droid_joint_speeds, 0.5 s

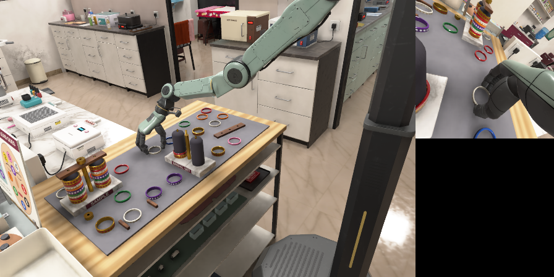R joints -3 39 36 36 -57 -68, 737 144 27, 0 1 -100, 56 83 1, 54, tips 20 15 149, 27 89 150, 5 88 150, -16 83 146. Torso joints 773. Base. Camera -92 942 723, 48 -71 -51, -85 -52 -7

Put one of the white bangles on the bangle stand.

[0.01, -0.14, 0.59, -0.08, -0.48, 0.11, 0.66, -0.001, 0.002, 0.001, 0.000, 0.000, 0.000, 0.000, 0.000, 0.000, 0.000, -0.002, 0.000, 0.001, 0.000, 0.000, 0.000]
